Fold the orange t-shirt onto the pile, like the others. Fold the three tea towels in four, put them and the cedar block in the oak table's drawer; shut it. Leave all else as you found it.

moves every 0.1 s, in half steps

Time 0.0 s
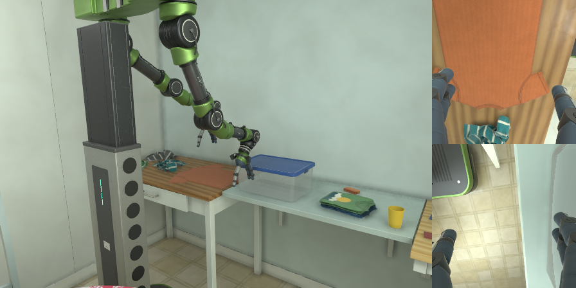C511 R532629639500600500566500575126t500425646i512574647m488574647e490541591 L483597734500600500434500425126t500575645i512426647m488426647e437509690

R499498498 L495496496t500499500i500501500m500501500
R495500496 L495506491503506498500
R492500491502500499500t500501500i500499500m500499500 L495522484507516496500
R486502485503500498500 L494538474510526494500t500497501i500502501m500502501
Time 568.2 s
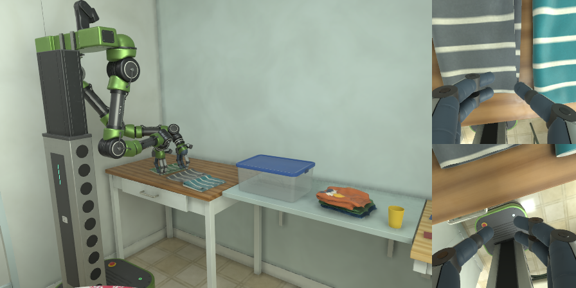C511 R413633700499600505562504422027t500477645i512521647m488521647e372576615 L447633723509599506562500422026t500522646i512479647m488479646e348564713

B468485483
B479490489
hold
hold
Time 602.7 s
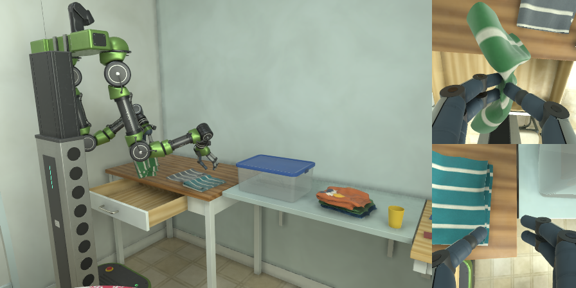C511 R489621678536590524582482446045t500468645i512530647m488531647e403583629 L391601722502600504577501437001t500507641i512489645m488490645e309584697

L473526393497498502500
L474532390
L474538390497498502500
L479542391
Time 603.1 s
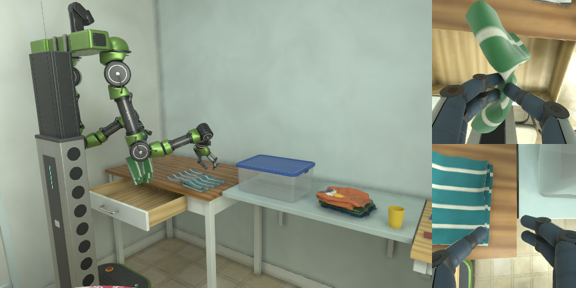C511 R489621678536590524582482446045t500468645i512530647m488531647e403583629 L387606704500600503578501437001t500507641i512489645m488490645e299585692

L484544400496498500500
L496544412
L509546425496498500500
L523546442
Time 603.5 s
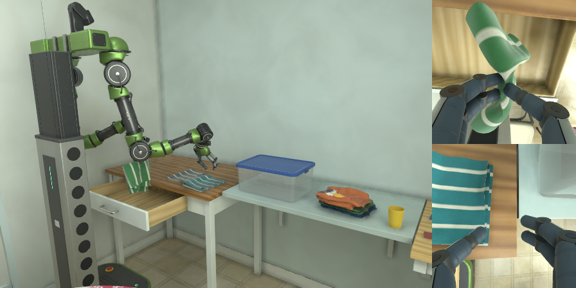C511 R489620678536590524582482446045t500468645i512530647m488531647e403583629 L387614690500600501579501438001t500507641i512489645m488490645e292585691

L534544452498500501500
L541542459
L543542463
L543542463
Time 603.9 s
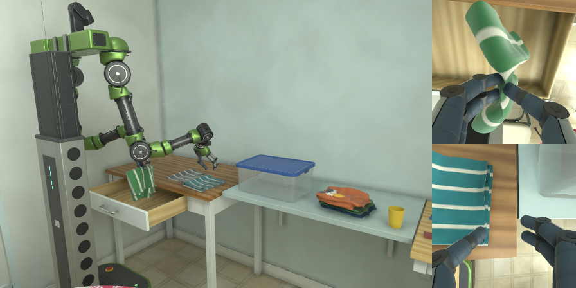C511 R489621679536590524582482446045t500468645i512530647m488531647e403583629 L394621683499600501578501438001t500507641i512489645m488490645e296585691

L543544463
L542542465
L541540466
L538536470
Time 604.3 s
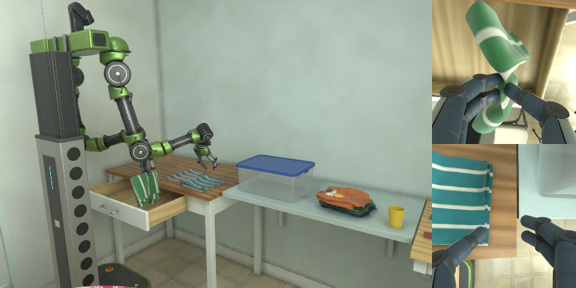C511 R489621678536590524582482446045t500468645i512530647m488531647e403583629 L401629677499600501578501438001t500507641i512489645m488490645e302585691

L534534471
L531530474
L528528476
L524524478
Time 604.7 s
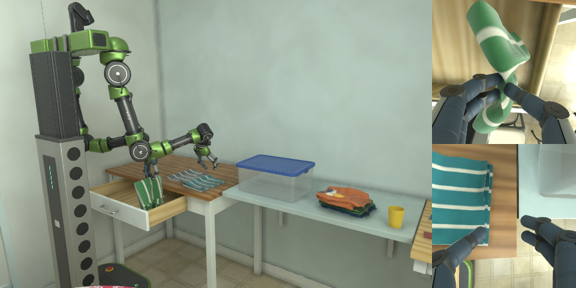C511 R489621678536590524582482446045t500468645i512530647m488531647e403583629 L407634673499600501578501438001t500507641i512489645m488490645e307584691

L523522479
L519520482
L519516484
L510510489
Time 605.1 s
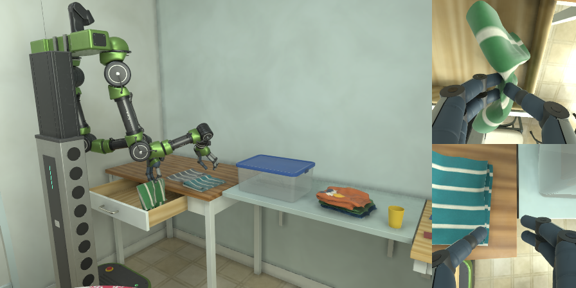C511 R489621678536590524582482446045t500468645i512530647m488531647e403583629 L411637670499600501578501438001t500507641i512489645m488490645e311584690

hold
L501500497
hold
hold
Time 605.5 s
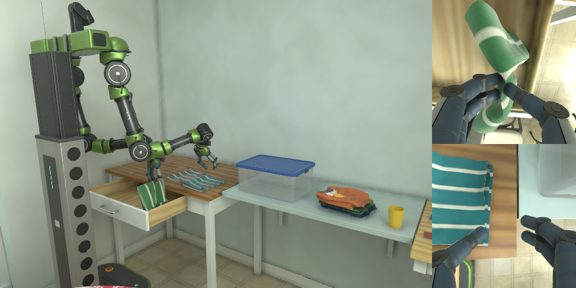C511 R489621678536590524582482446045t500468645i512530647m488531647e403583629 L411638670499600500578501438001t500507641i512489645m488490645e312584690

hold
hold
hold
hold
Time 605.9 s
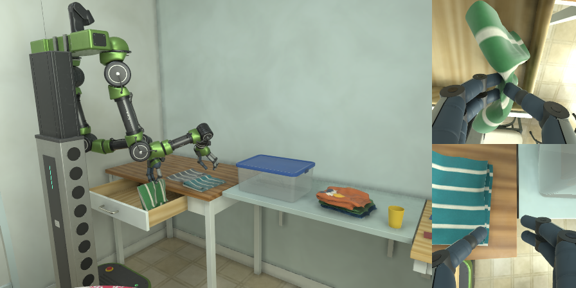C511 R489621678535590524582482446045t500468645i512530647m488531647e403583629 L411638670499600500578501438001t500507641i512489645m488490645e312584690

hold
hold
hold
hold
